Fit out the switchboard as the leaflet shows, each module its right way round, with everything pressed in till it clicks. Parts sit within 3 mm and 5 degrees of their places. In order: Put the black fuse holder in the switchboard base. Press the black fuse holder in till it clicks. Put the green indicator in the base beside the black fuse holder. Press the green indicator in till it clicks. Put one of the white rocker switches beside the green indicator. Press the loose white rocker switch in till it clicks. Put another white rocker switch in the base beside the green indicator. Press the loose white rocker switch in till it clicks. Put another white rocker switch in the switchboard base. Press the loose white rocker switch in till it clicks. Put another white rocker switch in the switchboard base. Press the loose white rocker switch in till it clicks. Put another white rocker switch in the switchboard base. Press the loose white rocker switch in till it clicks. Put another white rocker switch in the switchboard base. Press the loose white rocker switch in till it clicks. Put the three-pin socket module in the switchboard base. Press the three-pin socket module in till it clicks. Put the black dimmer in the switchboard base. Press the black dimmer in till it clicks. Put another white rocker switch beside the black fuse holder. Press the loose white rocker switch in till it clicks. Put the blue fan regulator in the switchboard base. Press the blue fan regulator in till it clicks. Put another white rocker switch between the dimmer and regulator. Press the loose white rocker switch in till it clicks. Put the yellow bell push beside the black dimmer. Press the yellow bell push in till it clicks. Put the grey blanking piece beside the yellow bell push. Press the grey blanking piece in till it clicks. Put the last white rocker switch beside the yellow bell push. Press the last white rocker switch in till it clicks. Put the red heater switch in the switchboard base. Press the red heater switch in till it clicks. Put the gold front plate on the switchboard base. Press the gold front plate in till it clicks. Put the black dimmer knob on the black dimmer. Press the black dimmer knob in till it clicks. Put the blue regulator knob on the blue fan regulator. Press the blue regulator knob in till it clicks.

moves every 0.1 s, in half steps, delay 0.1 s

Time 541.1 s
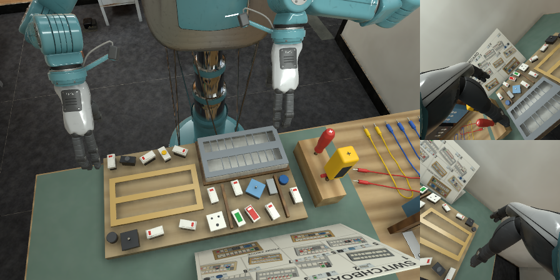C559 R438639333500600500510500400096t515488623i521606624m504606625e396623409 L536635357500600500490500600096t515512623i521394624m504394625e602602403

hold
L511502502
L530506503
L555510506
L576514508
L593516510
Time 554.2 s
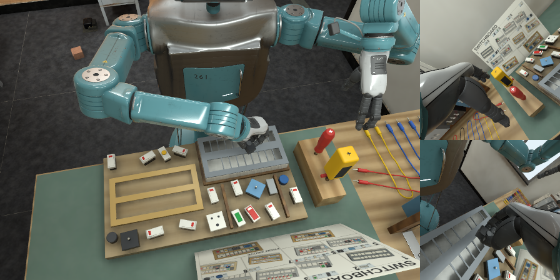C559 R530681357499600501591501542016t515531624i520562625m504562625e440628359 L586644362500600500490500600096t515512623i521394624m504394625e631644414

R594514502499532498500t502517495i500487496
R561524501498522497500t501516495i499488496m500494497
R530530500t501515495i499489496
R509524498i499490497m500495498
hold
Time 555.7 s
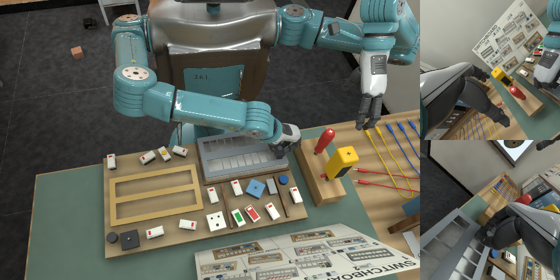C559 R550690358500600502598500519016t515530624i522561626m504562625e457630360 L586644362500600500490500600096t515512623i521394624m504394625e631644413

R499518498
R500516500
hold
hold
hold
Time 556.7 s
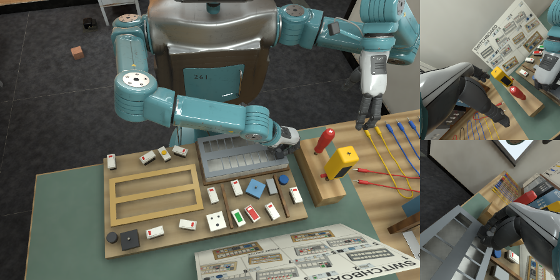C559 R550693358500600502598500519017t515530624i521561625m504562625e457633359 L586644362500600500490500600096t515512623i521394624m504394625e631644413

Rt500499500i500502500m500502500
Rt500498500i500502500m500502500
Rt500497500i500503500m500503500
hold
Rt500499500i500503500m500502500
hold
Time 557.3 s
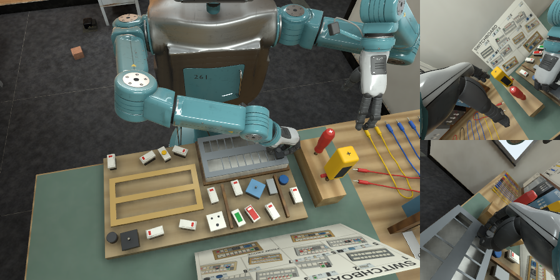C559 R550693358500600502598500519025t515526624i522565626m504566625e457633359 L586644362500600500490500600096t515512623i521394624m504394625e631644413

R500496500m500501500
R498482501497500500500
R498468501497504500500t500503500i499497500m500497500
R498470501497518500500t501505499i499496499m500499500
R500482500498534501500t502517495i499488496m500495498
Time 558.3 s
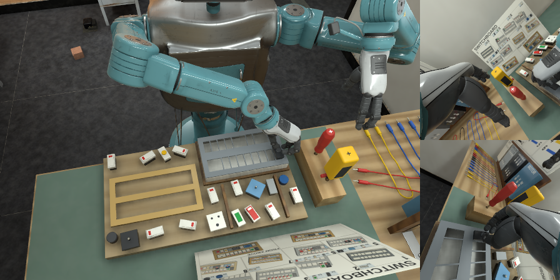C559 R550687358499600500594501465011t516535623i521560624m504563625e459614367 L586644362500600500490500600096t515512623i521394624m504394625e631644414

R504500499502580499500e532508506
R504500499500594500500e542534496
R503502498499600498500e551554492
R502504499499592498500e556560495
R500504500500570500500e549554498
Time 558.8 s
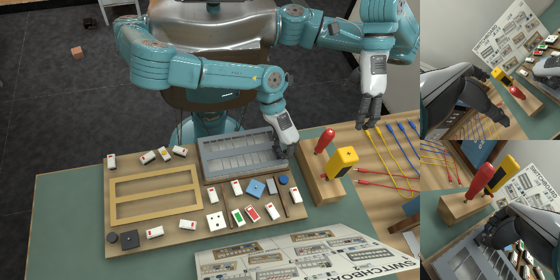C559 R551688357501600500542500409018t515530624i522564625m504564625e468618369 L586644362500600500490500600096t515512623i521394624m504394625e631644413

R500506500500538503500e528540497
R500508500 Le500494503
R500510500e500522493
R498514501e496530488
R498528501e498538487
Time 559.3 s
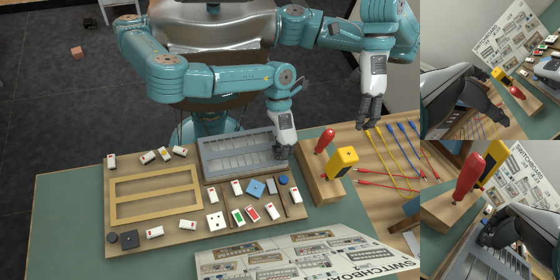C559 R551689357500600500519500402018t515530624i522564625m504564625e475627368 L586644362500600500490500600096t515512623i521394624m504394625e631643414

R500532500e499540488
R500528500m500501501
Ri499501500
hold
hold
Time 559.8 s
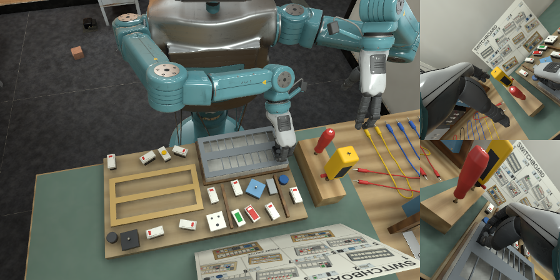C559 R551691357500600500519500402018t515530624i521564625m504563625e475633366 L586644362500600500490500600096t515512623i521394624m504394625e631643414

R497500500e498508497
R495480494500498500500t501495501i500504501m500505501e490508493
R480464470500496500500t500488501i500511501m500511501e465502484
R461460444500492500500t500485500i501514500m500515500e446492478
R447476420500488500500t500486500i500514500m500514500e427496473
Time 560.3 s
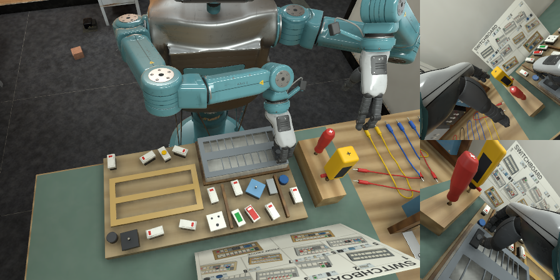C559 R548687353500600500521500402032t515524625i521570626m504571626e472634364 L586644362500600500490500600096t515512623i521394624m504394625e631643414

R439492406500486500500m500508499e417504473
R435502401500486500500i500504500e418508477
R435502401500484500500
R435502401500484500500
R435504401500486500500
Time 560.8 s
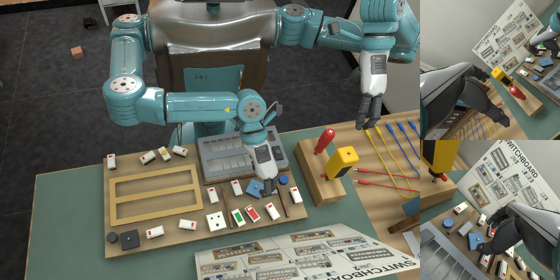C559 R532685329500600500534500406054t515512625i521581626m504581625e452635358 L586644362500600500490500600096t515512623i521394624m504394625e631643414

R440510410500488500500
R449514426499490498500
R470524453499492498500
R487530480
R496524495
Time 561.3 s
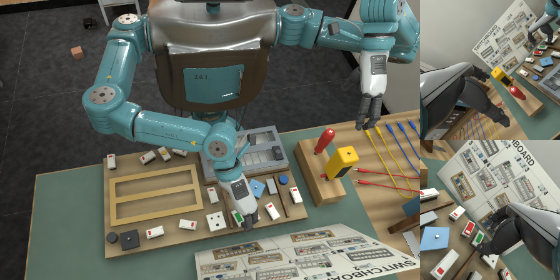C559 R520689311500600500542500409054t515512625i521581626m504581625e439641356 L586644362500600500490500600096t515512623i521394624m504394625e631643414

Re500496500
hold
hold
hold
R502518499
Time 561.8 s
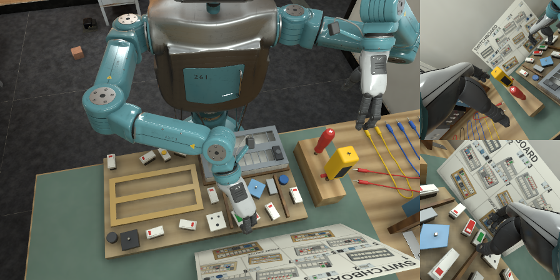C559 R519691310500600500542500409054t515512625i521581626m504581625e439642356 L586644362500600500490500600096t515512623i521394624m504394625e631643414

R502534499
R502542499
R500536500t500504500i500497500m500497500
R500524500t500506500i500495500m500495500
R500512500t500506500
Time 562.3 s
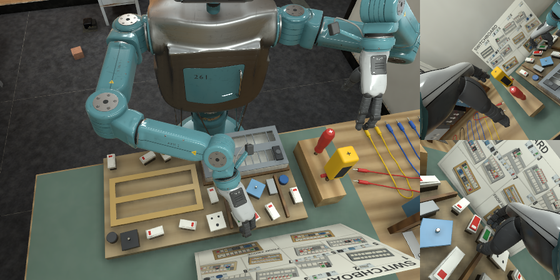C559 R520699310500600500542500409051t515514625i521580626m504580625e439646356 L586644362500600500490500600096t515512623i521394624m504394625e631643414

Rt500505500i500495500m500495500
Rt500504500i500495500m500495500
Rt500507499i500495499m500498500
Rt502524494i500485496m500493498
Rt504539486i499475492m500488496
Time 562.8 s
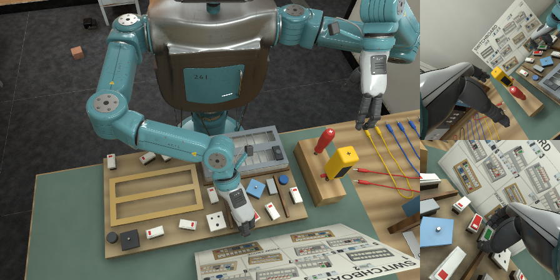C559 R520700310500600500542500409041t515518625i521574626m504575625e439647356 L586644362500600500490500600096t515512623i521394624m504394625e631643414

R500488500i499476493
R500468500t503536487i499475493m501487496
R504440505t503532489i500477494
R508418514500502500500t502528492i500480495m501489497e506452505
R520420537501506502500t501523494i499483496m500491498e518446507
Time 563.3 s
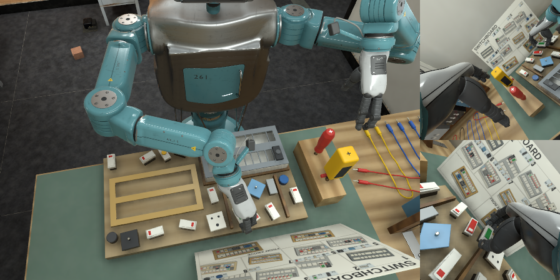C559 R520691311500600500542500409039t516521624i521574625m505575625e439644356 L586644361500600500490500600096t515512623i521394624m504394625e631643414

R539444571501510502500t501519496i499486498m500493499
R552474596500514500500t501516497i499488498m500494499
R559490605500516500500t501514498i500490499m500495499
R562496609500516500500t501512498i500492499e570478513
R560500610500516500500e579476518
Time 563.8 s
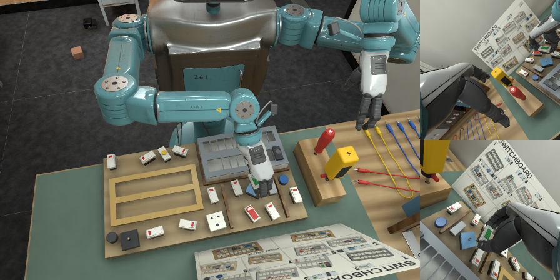C559 R532681332500600500532500405040t515519625i521574626m504574625e448634358 L586644362500600500490500600096t515512623i521394624m504394625e631643414

R557504605501516502500t501514497i500491498
R551508594501514502500t501515497
R540516570500510500500t501517497i499489498m500494499
R523528540500506500500t502520496i499488497m500493498
R509528516t502522495i499486497m500492498
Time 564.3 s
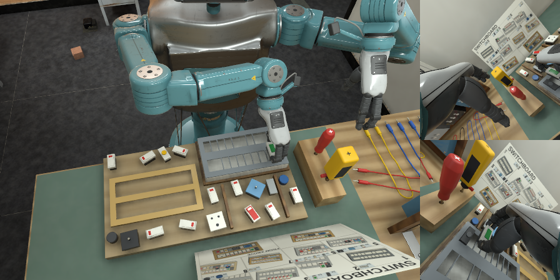C559 R545683355500600500520500402040t515519624i521574626m504574626e467631363 L586644362500600500490500600096t515512623i521394624m504394625e631643414

R502516503
Rm500493498
Rt502521495
hold
R500502500
R498506501
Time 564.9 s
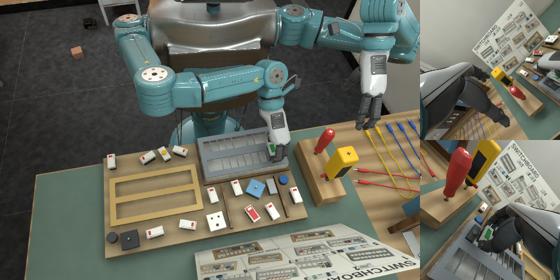C559 R545686356500600500520500402039t515519624i521574625m504574625e469633363 L586644362500600500490500600096t515512623i521394624m504394625e631643414

R498512501500500503500
R500516500
R501516502
R500514500
R500514500e500516497
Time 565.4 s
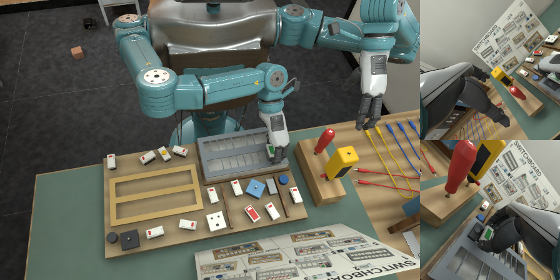C559 R545690356499600500520500402039t515519624i521574625m504574625e470634363 L586644362500600500490500600096t515512623i521394624m504394625e631643414

R500516500e502524496
R500516500e499522496
R500512500e500516497
hold
hold
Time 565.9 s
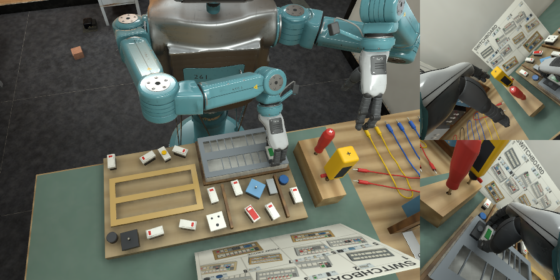C559 R545693356499600500520500402039t516519624i521574625m504574625e470639362 L586644362500600500490500600096t515512623i521394624m504394625e631643414

hold
Rt500511498i500493499m500496499
Rt500499500i500499500m500499500
Ri500501500m500501500
Rt500499500i500502500m500502500
Rt500499500i500502500m500503500
Rt500498500i500503500m500503500
Rt500496500i500503500m500503500
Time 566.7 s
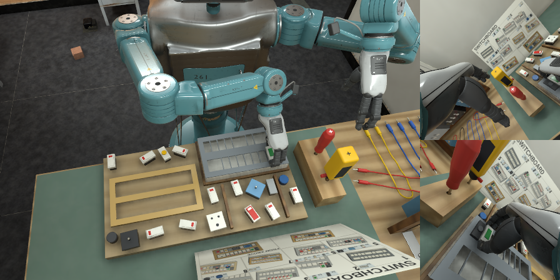C559 R545693356499600500520500402044t516517624i521576626m504576625e470639362 L586644362500600500490500600096t515512623i521394624m504394625e631643414

Rt500497500
R500500500t500499500
hold
R500492500
R500478500500500497500
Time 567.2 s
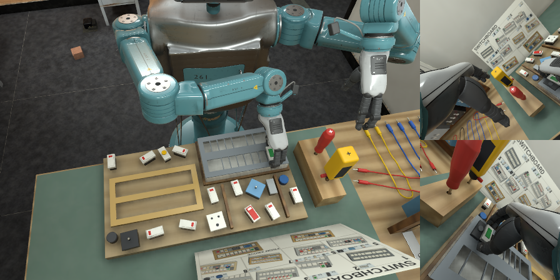C559 R545693356499600500520500402050t516514624i521579626m504579625e470639362 L586644362500600500490500600096t515512623i521394624m504394625e631643414

R500472500t500506500i500494500m500494500
R498476501t500512500i500489500m500489500
R500484500t500512500i500488500m500488500
R500492500i500495500
Rt500510498i500492498m500496499
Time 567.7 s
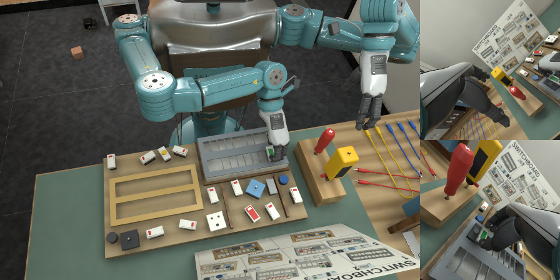C559 R545687356500600500520500402028t516525625i521568626m504568625e469637362 L586644362500600500490500600096t515512623i521394624m504394625e631643414

R500500500t499500500i500497500m500498500
R500502500t500501500i500498500m500499500
R500506500t501515495i499490497m501493498
R500510500t500501500i500499500m500498500
R500512500t500507498i500495499m500497499
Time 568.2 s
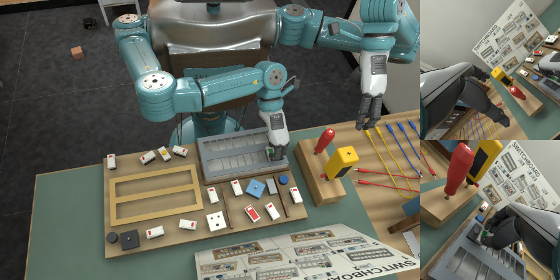C559 R545688356500600500520500402011t516535622i521560624m504563624e469637362 L586644362500600500490500600096t515512623i521394624m504394625e631643414

R500520500t501513495i500491497m500495498
R500530500t500495502i500503501m500501501
R500532500m500503502
Rt500490503m500506503
Rt500492502i501511503m500507503
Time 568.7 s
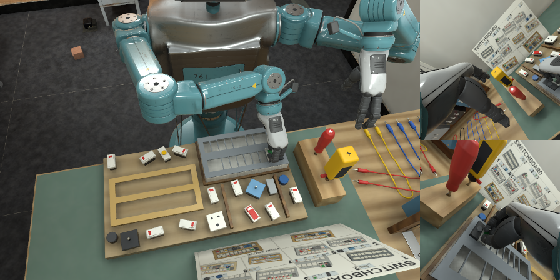C559 R545692356501600499520499402007t515534623i520555623m504558623e469639362 L586644362500600500490500600096t515512623i521394624m504394625e631643414

Rt500491502i501513504m500509504
R499520498t500490502i501515504m500510504
R499516498i501515504m500510504
R498500497t499491502i501516504m499511505
R495482494501504502500t499493501i501519504m499513505
R477468480500522500500t500498499i501519502m499514503
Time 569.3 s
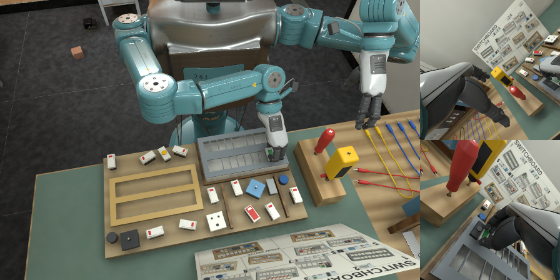C559 R545691357500600500520500402027t515525625i521567626m504566626e469639362 L586644362500600500490500600096t515512623i521394624m504394625e631644414

R456460468500542500500t500500499i500501499m500504499e487476500
R438474457500560500500t500501499i499494498m500497497e483468500
R432492449500568500500t500501500i499491499m501494498e484466502
R428500447500572500500e483486498
R426500445501572502500i500498500e486500495
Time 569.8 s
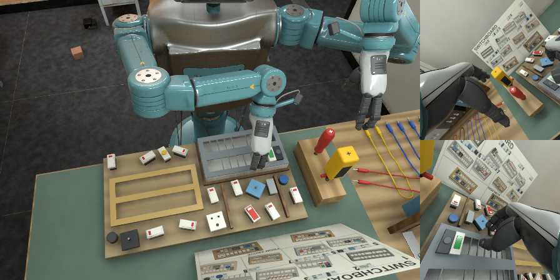C559 R531685346501600500474500403031t515524625i521570626m504570626e466633362 L586644362500600500490500600096t515512623i521394624m504394625e631643414

R426502448501572502500e485508494
R426502448498572501500e487512492
R426502448498572501500e485508494
R429504449501570502500e486496498
R434508452501564502500e493488500
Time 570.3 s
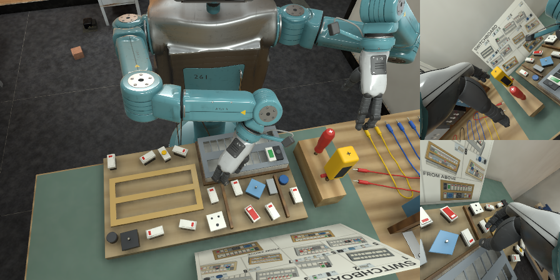C559 R512685333500600500421500439029t515524625i521569626m505569626e461634360 L586644362500600500490500600096t515512623i521394624m504394625e631643414

R444514459500556500500e494496499
R465524474498536501500
R483530488498516501500
R495524496
R499510498500500500500
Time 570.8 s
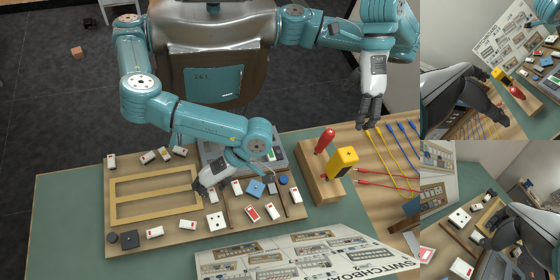C559 R502690326500600500405500470029t515524625i521569626m504569626e460635360 L586644362500600500490500600096t515512623i521394624m504394625e631643414

hold
hold
hold
R501518502
R500534500
R500542500
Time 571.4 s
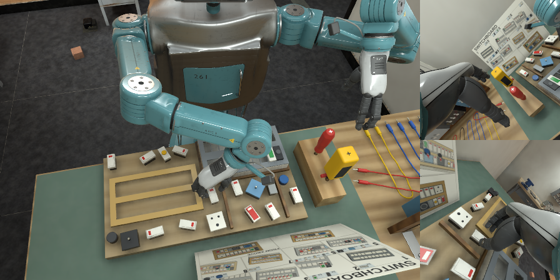C559 R502692326500600500405500470029t515524625i521569626m504569626e460636359 L586644362500600500490500600096t515512623i521394624m504394625e631643414

R500536500t500504500i500497500m500497500
R501524502t500506500i500494500m500495500
R500512500m500494500
Rt500505500i500495500m500494500
Rt501511497i500493498m500496499
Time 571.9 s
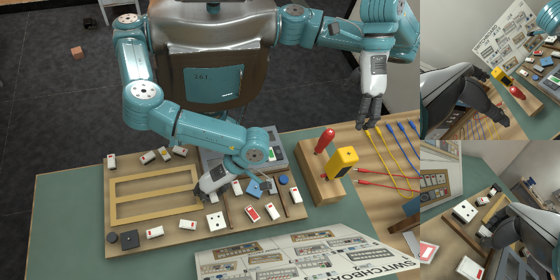C559 R502700326500600500405500470020t515529625i521564626m505565626e460641359 L586644362500600500490500600096t515512623i521394624m504394625e631643414

Rt503526490i499484494m500493496
Rt504533485i499479491m500490495
Rt503527489i499482493m500491496
R500488500t502526490i499481493m500490496
R500468500t502525490
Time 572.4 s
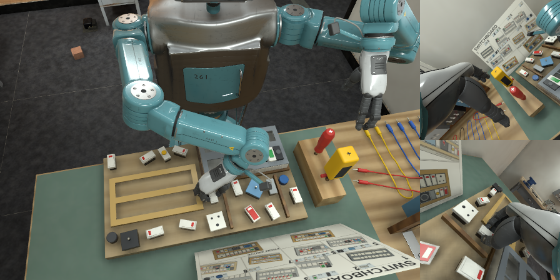C559 R502700325500600500405500470016t516532624i521563625m504563625e460641359 L586644362500600500490500600096t515512623i521394624m504394625e631643414

R501440502500498500500t502524491i500483494m500491497
R504416502500492500500t502522492i500485495m500492497e497448510
R510418510500474500500t502520493i500486495m501493497e491438512
R519444518500448500500t501518494i499487496e481438512
R525474524500430500500t501517495e475436516 Le499500498
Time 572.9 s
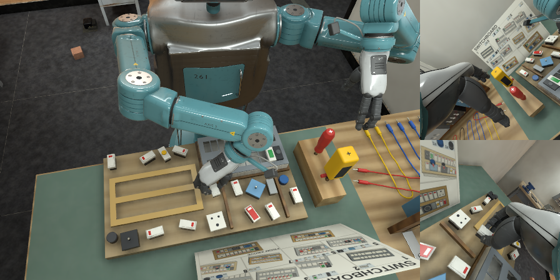C559 R503684326500600500408500462016t515532624i521563625m504563625e459631360 L586644362500600500490500600096t515512623i521394624m504394625e631643414

R525492524500426500500m500494498e469442516
R526498525500426500500i500488496e464462509
R526500525501426502500t501517494i500489496e461482502
R526498525503426500500t501516495e458500494
R526500525502424499500i499490497m500495498
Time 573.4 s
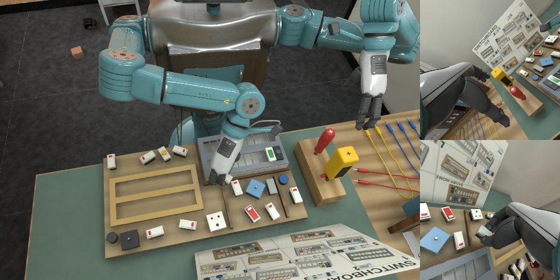C559 R510681333499600500450499413017t515531625i521562625m504563625e451619363 L586644361500600500490500600096t515512623i521394624m504394625e631643414

R528502524502424499500t502516495m500494498
R528500524499426498500t502518494i499489496
R526500525500426500500
R526500525502426499500e455510496
R525500524502426499500e460512497
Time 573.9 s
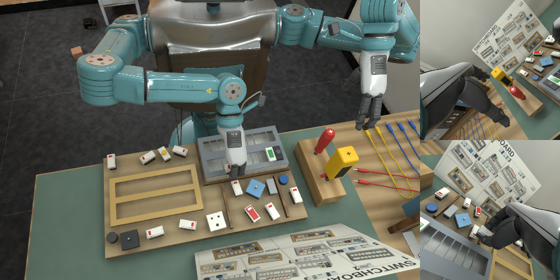C559 R517681339499600500516500401016t515531624i521562625m504563625e440622361 L586644362500600500490500600096t515512623i521394624m504394625e631643414

R526500525502426499500t502519494i500488496m500493497e466518495
R526500525500424500500i500487496e474522495
R527500522500424500500
R527500522502424499500
R526500525502426499500
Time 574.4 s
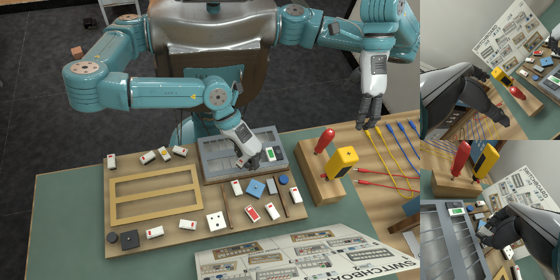C559 R524681346499600500575500433016t515531624i522562625m504563625e433626360 L586644362500600500490500600096t515512623i521394624m504394625e631643414

R526500525500426500500
R526500525500424500500
R527502522500426500500t502518494i498489496m501494498
R524508519500434500500
R518518517500450500500
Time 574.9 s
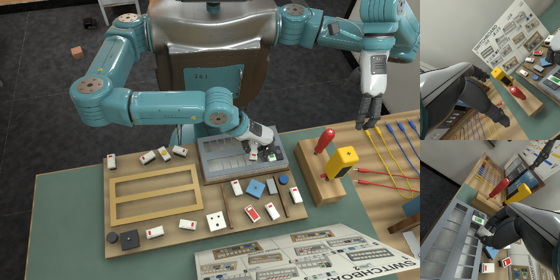C559 R531681352500600500600500494016t515531624i522562625m504563625e435636357 L586644362500600500490500600096t515512623i521394624m504394625e631643414

R510530510500470500500
R504528505500486500500e506516498
R501516502
hold
hold
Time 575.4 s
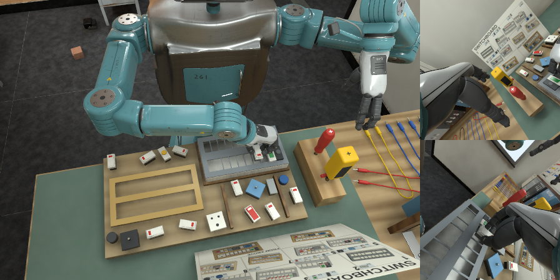C559 R534686354500600500598500520016t515531624i520562625m505563625e440643356 L586644361500600500490500600096t515512623i521394624m504394625e631643414

R502506499500496500500
R503512498499492498500
R502514499
R500512500500498500500
R500510500
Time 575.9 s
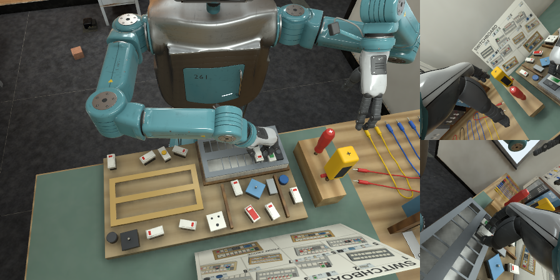C559 R534689354500600500597500523016t515531624i520562625m505563625e440645356 L586644361500600500490500600096t515512623i521394624m504394625e631643414

R500508500t503519494i500488496
R500510500
R500512500
R502516499
R500516500
